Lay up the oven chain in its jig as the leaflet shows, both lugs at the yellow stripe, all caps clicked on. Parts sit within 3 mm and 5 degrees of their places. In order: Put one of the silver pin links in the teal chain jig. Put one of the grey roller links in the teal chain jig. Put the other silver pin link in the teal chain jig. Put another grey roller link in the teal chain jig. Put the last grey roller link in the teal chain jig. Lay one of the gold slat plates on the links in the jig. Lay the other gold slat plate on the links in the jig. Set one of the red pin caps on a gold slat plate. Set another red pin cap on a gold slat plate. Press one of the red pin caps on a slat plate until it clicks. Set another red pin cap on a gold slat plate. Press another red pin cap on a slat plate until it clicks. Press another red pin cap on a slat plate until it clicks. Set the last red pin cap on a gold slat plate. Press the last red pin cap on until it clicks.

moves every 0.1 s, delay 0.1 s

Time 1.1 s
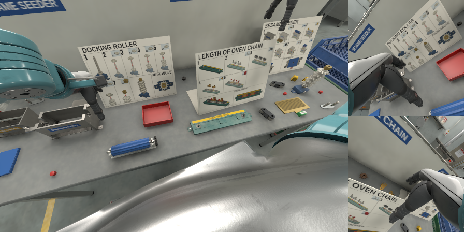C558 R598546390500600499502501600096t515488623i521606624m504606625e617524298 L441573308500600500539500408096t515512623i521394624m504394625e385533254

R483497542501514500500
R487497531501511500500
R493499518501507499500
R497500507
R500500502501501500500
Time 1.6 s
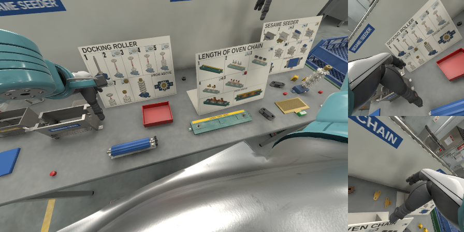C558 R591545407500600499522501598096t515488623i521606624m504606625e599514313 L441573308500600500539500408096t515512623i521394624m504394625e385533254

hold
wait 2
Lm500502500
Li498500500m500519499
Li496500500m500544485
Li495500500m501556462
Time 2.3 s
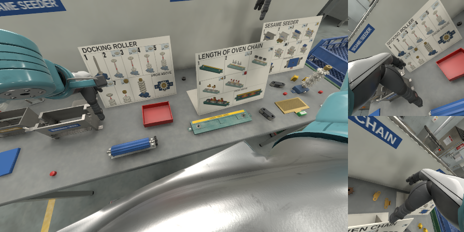C558 R591545407500600500522500598096t515488623i521606624m504606625e599514314 L441573308500600500539500408096t515512623i520394624m504405625e385533254

Lm502542456
Li498500500m502519468
hold
Lm500501493
Lm500500495
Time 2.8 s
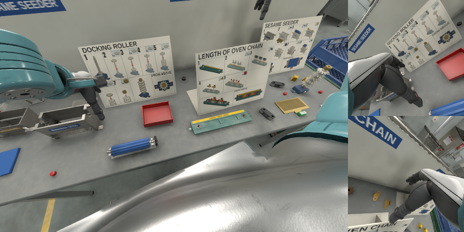C558 R591545407500600500522500598096t515488623i521606624m504606625e599514314 L441573308500600500539500408071t515512623i516395624m506456579e385533254

Rm500498500
Ri498500500m500481499
Ri496500500m500456485
Ri495500500m501444462
Rm502458456
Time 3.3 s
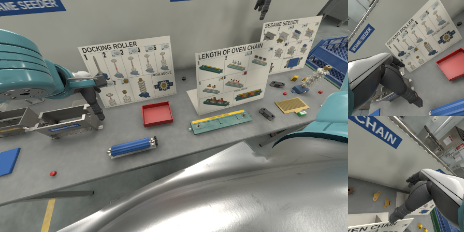C558 R591545407500600500522500598092t515488623i519606624m504585623e599514314 L441573308500600500539500408072t515512623i516394624m506456574e385533254

Ri498500500m502481468
hold
Rm500499493
Rm500500495
B499502497
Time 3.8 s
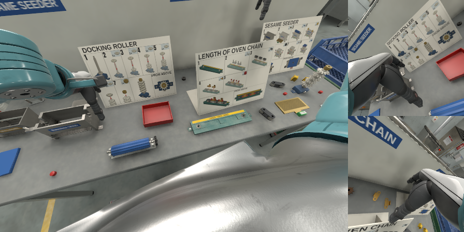C558 R591545407500600500522500598072t515488623i516605624m506543577e599514314 L441573308500600500539500408072t515512623i516394624m506456574e385533254

B498508490
B497517480
B495527470
B493535461
B492542453
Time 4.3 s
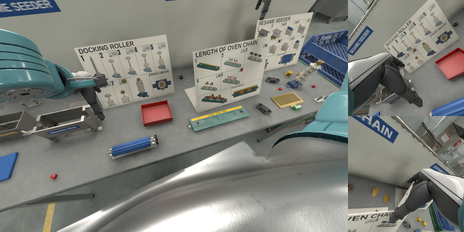C558 R591545407500600500522500598072t515488623i516606624m506544574e599514313 L441573308500600500539500408072t515512623i516394624m506456574e384533254

B491548445
B490554438
B490559432
B490563427
B490566424
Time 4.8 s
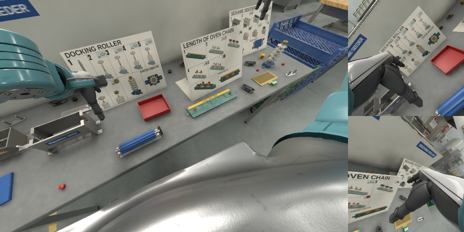C558 R591545407500600500522500598072t515488623i516606624m506544574e599514314 L441573308500600500540500408072t515512623i516394624m506456574e385533254

R499500500 B489568422
B489569422
B489569422
B489567424
B490564426
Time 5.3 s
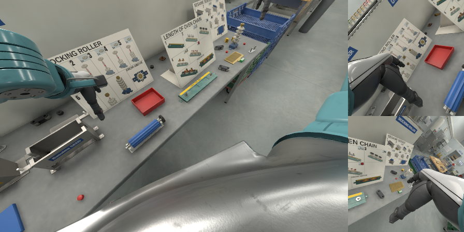C558 R591545407500600500522500598072t515488623i516606624m506544574e599514314 L441573308500600500539500408072t515512623i516394624m506456574e385533254

B490560431
B491555436
B491550443
B492543450
B493536459
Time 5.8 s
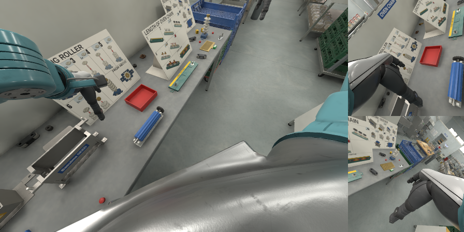C558 R591545407500600500522500598072t515488623i516606624m506544574e599514314 L441573308500600500539500408072t515512623i516394624m506456574e385533254

B495528467
B496520477
B497511487
hold
hold
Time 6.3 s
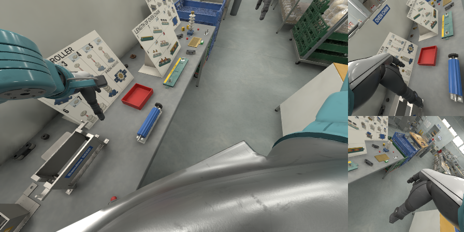C558 R591545407500600500522500598072t515488623i516606624m506544574e600514314 L441573308500600500539500408072t515512623i516394624m506456574e385533254

hold
hold
hold
hold
hold
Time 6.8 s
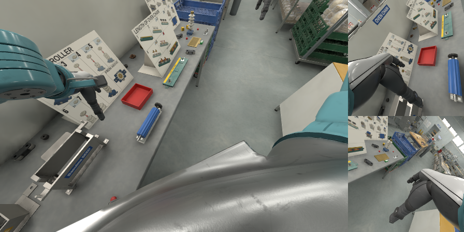C558 R591545407500600500522500598072t515488623i516606624m506544574e599514314 L441573308500600500539500408072t515512623i516394624m506456574e385533254

L492502495500501500500
L482503490500503500500t500497501i500502501
L470505483500504500500t500492501i500508501
L461507478500505500500t500489501i500511501
L455509475500507500500t500488501i500507501
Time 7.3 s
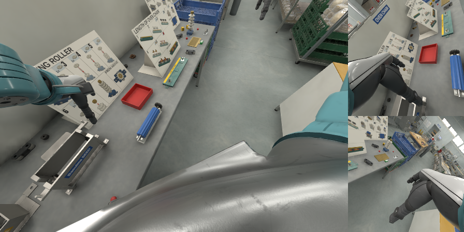C558 R591545407500600500522500598072t515488623i516606624m506544574e599514313 L434574305500600500536500407067t515509624i516398625m506456574e379535245

L452509473500507500500t499495500i499506500
L451510472500507500500t499495500i499505500
L451510472500507500500t500495501i500507501
L451510473500507500500t500499500i500501500
L451510472499507500500t500495500i500506500
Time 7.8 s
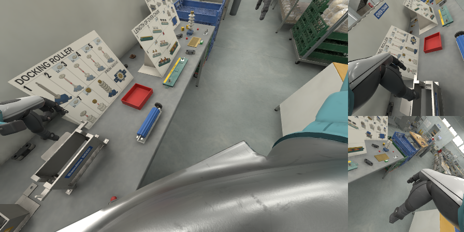C558 R591545407500600500522500598072t515488623i516606624m506544574e599514313 L409579291500600501524500403049t515497625i515410626m506456574e369538209

L451511472499507500500t501487500i501514500m500500497
L450511473500507500500t500501500i500498500m500500501
L450512473500507500500m500500501
L451512472500507500500t500508499
L452513472500508501500e511498474
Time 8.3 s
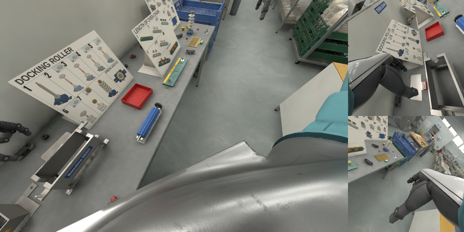C558 R591545407500600500522500598072t515488623i516606624m506544574e599514313 L383585276501600500512500401044t515493625i515413626m506457574e375535180

L451514473500508501500e509501482
L451514473500507500500
L452515473500507500500
L453516473500508501500
L453518473499508501500
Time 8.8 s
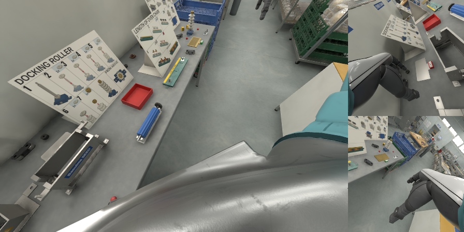C558 R591545407500600500522500598072t515488623i516606624m506544574e599514313 L355593260501600501497501400049t516497624i515410626m506456574e379534171

L453520474499507501500
L454521475500507501500
L456524475500507501500
L459527477500507501500
L467528482500506501500
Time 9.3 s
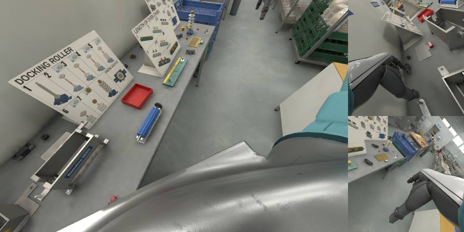C558 R591545407500600500522500598072t515488623i516606624m506544574e599514313 L333603248501600500485501401049t516497624i515410626m506456574e376536178

L477526488499505501500
L488520493499503501500
L495513497
L498507499500501501500
hold
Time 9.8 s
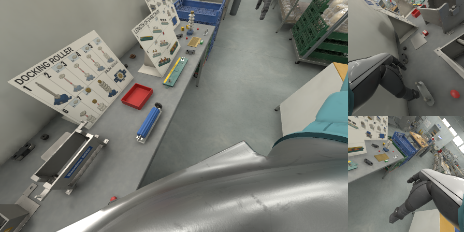C558 R591545407500600500522500598072t515488623i516606624m506544574e599514313 L323614242500600500478500402049t516497624i515410626m506456574e372541189

L500500500
hold
hold
hold
L498504494500499499500
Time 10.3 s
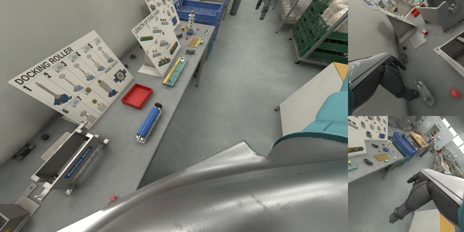C558 R591545407500600500522500598072t515488623i516606624m506544574e599514313 L322615242499600500477500403049t516497624i515410626m506456574e372541189

L497508487500498499500
L496514485500497500500
L496518486499497500500t500496500i500501500
L498519492t500494500i500503500
L499516497500499500500
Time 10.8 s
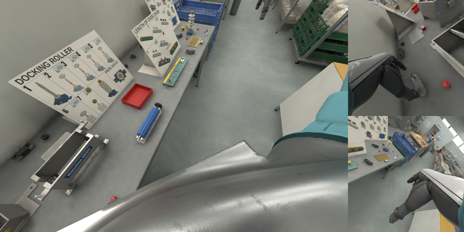C558 R591545407500600500522500598072t515488623i516606624m506544574e599514313 L321621236500600500481500402047t516495624i515410626m506456574e372543190

L500513500t500495500i500503500
L500511500t499495500i500504500
L500508500t499500500
L500505500t500501500i500504500
Li500504500
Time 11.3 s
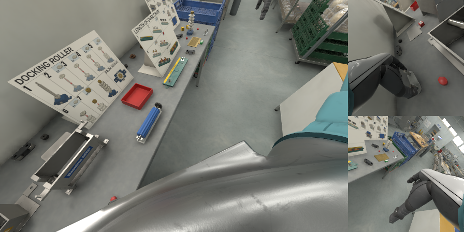C558 R591545407500600500522500598072t515488623i516606624m506544574e599514313 L321627236500600500482500402039t515490624i515415626m506456574e372546193

Lt500497500i500501500
Lt500492500i500506500m500500498
Lt501487499i501510499m500500497
Lt501487499i501512499m500500497
L500499501t501486499i501513499m500500497
L500491500i501514499m500500497
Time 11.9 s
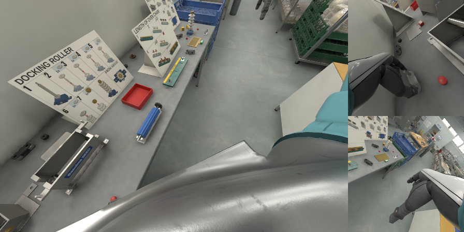C558 R591545407500600500522500598072t515488623i516606624m506544574e599514313 L321627236500600500482500402036t515488624i515417625m506456572e372546193

L500482500m500500497
L501472500m500500497
L503465502
L512463507500501500500t501486499m500500497
L523464514
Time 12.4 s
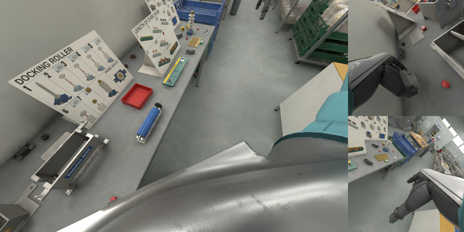C558 R591545407500600500522500598072t515488623i516606624m506544574e599514313 L322615237500600500482500402036t515488624i515418626m506456567e373539184

L533467519m500500497
L538471523500501499500
L542475525
L544478526m500499498
L545480526501501500500
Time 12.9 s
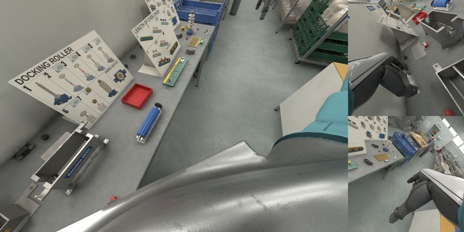C558 R591545407500600500522500598072t515488623i516606624m506544574e599514313 L338600247500600499480499402036t515488625i515418626m506456564e377534174

L545481527
L545483527500501499500
L545484527500501499500
L545485527
L546485527500501499500
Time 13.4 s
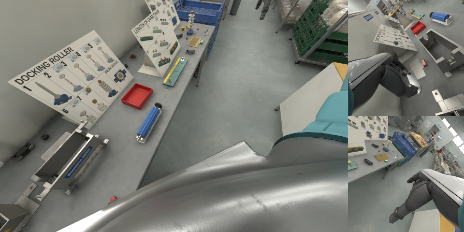C558 R591545407500600500522500598072t515488623i516606624m506544574e599514313 L364590262500600500479500402036t515488625i515418626m506455562e378532173

L546486528500502499500
L546487528
L546487528
L546488527
L546488528501501499500
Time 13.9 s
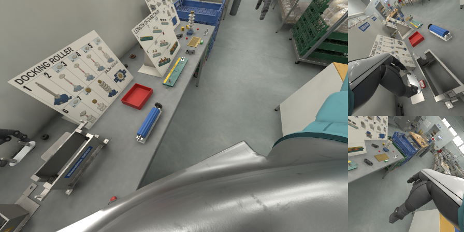C558 R591545407500600500522500598072t515488623i516606624m506544574e599514313 L386584275500600499477499403036t515488625i515418626m506455562e375534181

L546489528
L547490528500501500500e491508547
L547491527500501500500e494505551
L544491526
L539493524
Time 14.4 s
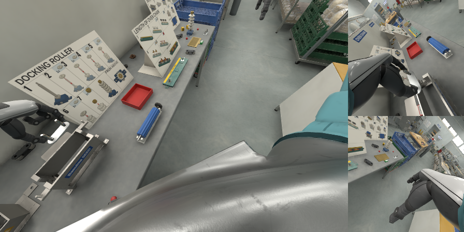C558 R591545407500600500522500598072t515488623i516606624m506544574e599514313 L411578290500600500475500403036t515488625i515418626m506455562e370539203

L531494519500501500500
L522496513
L512498506
hold
hold
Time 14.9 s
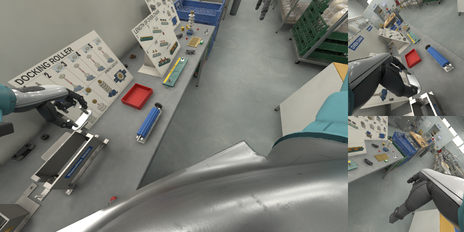C558 R591545407500600500522500598072t515488623i516606624m506544574e599514313 L425576298500600500474500403036t515488625i515418626m506455562e371541221

hold
B502498500
B506493500
B512487500
B519480500
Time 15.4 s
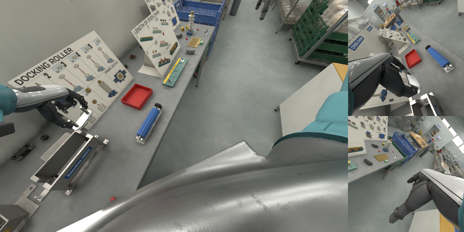C558 R591545407500600500522500598072t515488623i516606624m506544574e600514315 L425576298500600500474500403036t515488625i515418626m506455562e371541223

B526473500
B531467500
B535463500
B539459500
B543455500
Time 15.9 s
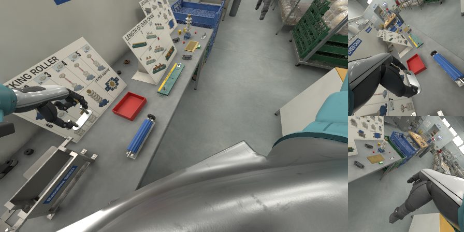C558 R591545407500600500522500598072t515488623i516606624m506544574e601514317 L425576298500600500474500403036t515488625i515418626m506455562e372541225

B545452500
B547451500
B547450499
B547451499
B545452500
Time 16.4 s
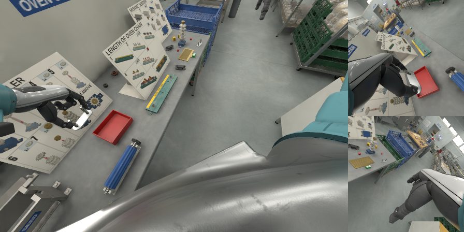C558 R591545407500600500522500598072t515488623i516606624m506544574e601514317 L425576298500600500474500403036t515488625i515418626m506455562e372541225

B543455500
B540458500
B536462500
B531467500
B526473500
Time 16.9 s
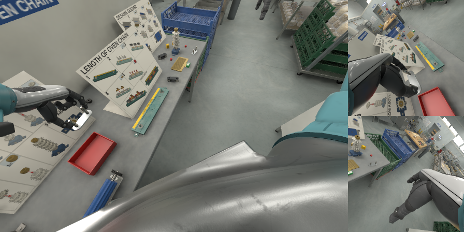C558 R591545407500600500522500598072t515488623i516606624m506544574e600514315 L425576298500600500474500403036t515488625i515418626m506455562e372541223

B520479500
B514485500
B507492500
hold
hold
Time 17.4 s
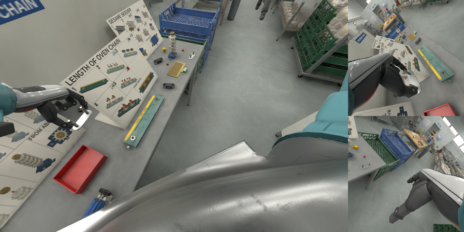C558 R591546407500600500522500598072t515488623i516606624m506544574e599514313 L425576298500600500474500403036t515488625i515418626m506455562e370541221

hold
hold
hold
hold
hold
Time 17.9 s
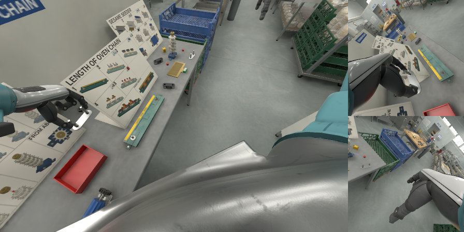C558 R591545407500600500522500598072t515488623i516606624m506544574e599514313 L425576298500600500474500403036t515488625i515418626m506455562e371541221

L506504504
L514508509500501500500
L522514515500502500500
L528519519500502500500
L533525522500503500500
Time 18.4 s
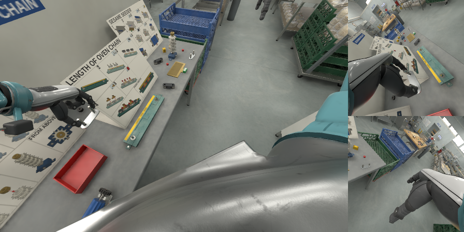C558 R591545407500600500522500598072t515488623i516606624m506544574e599514313 L432580303500600500473500404036t515488625i515418626m506455562e374545231

L536528523501503500500
L536531523501503500500
L534533522501503500500
L530537520501503500500e521520526
L527540517500503500500
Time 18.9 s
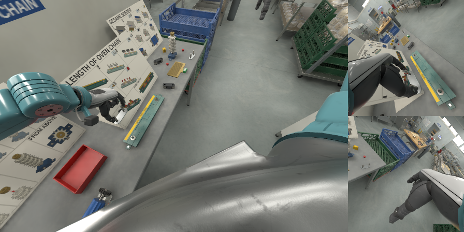C558 R591545407500600500522500598072t515488623i516606624m506544574e599514313 L450597314500600500467500406036t515488625i515418626m506455562e384555249

L521542514500503500500
L515542510501503500500
L508537505
L502529501501501500500
L500519500
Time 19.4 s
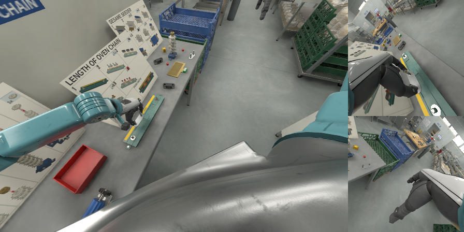C558 R591545407500600500522500598072t515488623i516606624m506544574e599514313 L458615320500600500463500407036t515488625i515418626m506455562e391565253

L500511500
L500504500
hold
L499500500
hold
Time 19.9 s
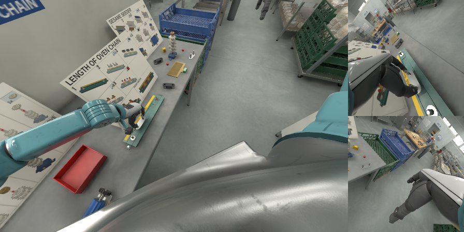C558 R591545407500600500522500598072t515488623i516606624m506544574e599514313 L459621320500600500463500407036t515488625i515418626m506455562e392568252

hold
hold
L500501499499500500500
L500502498497499501500
L501502497497499501500
L501502497497499501500
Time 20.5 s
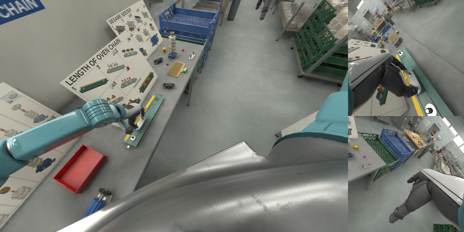C558 R591545407500600500522500598072t515488623i516606624m506544574e599514313 L458622319499600498464497407036t515488625i515418626m506455562e392568252

L501503498
L500503500
L500503501
L500503501
L500502501
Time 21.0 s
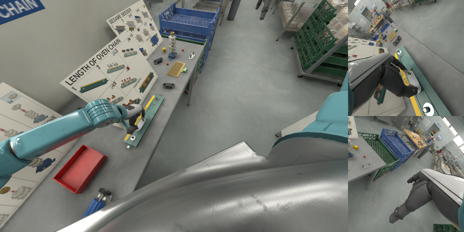C558 R591545407500600500522500598072t515488623i516606624m506544574e599514313 L458624319498600496464495407036t515488625i515418626m506455562e393568253

L500502502
L500502502501500500500
L500502501502500499500
L500501500502500499500
L500501500503500499500
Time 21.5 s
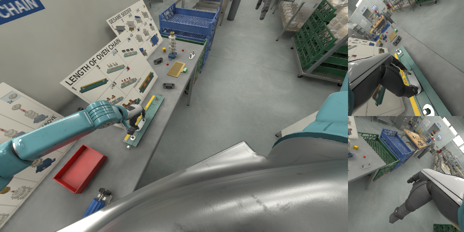C558 R591545407500600500522500598072t515488623i516606624m506544574e599514314 L459625319499600498464497407037t516488625i515418626m506455562e393569252

L500502500
L500502500502500499500
Le499498499
hold
hold
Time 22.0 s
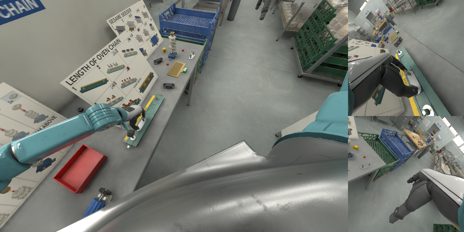C558 R591545407500600500522500598072t515488623i516606624m506544574e599514314 L459625319500600501464501407037t516489625i515419626m506455562e392570251

hold
hold
R504501496500498500500 Lt500488499i500509499
R508503491500496500500t500503501i500498501 L500500500t500496500i500503500
R512505486500494500500t500508501i499492501 Lt500501500i500499500
R515505482500493500500t500511501i499489501 Lt500501500i500499500
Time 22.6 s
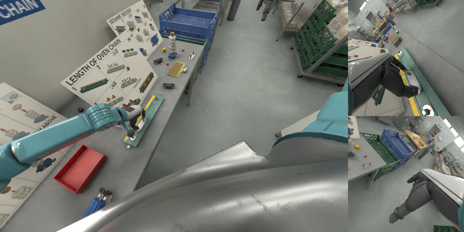C558 R592546405500600500519500598071t515488623i516605624m506544574e602515312 L459625319500600500464500407037t515489625i515418625m506455562e392569251

R519507478500492500500t500512501 Lt500502500i500498500
R522509474500490500500t500505500i500494500 L500499500t500502500i500498500
R524511472499489500500t499505500i500496500 L500491500t500505500i500494500m500500502
R524511472499489500500t500506500i501492501m500500499 L500481500500499500500m500501506
R524513472500489501500t500501500i500498500m500500501 L496472498499498498500m500501508
